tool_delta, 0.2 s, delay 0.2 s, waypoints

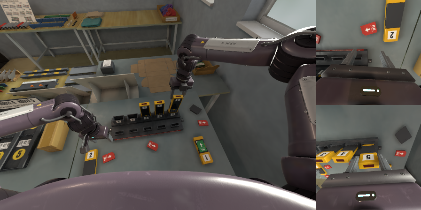R 110 497 418, -9 99 -10, 98 11 15, 58. L -286 585 195, 0 100 -1, -100 0 -5, 71. Base. Head 0 54. Camera 1553, 0 81 58, 100 0 0

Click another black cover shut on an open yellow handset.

R501488514494500501491 L500501500500500500500 B500500500 E497501
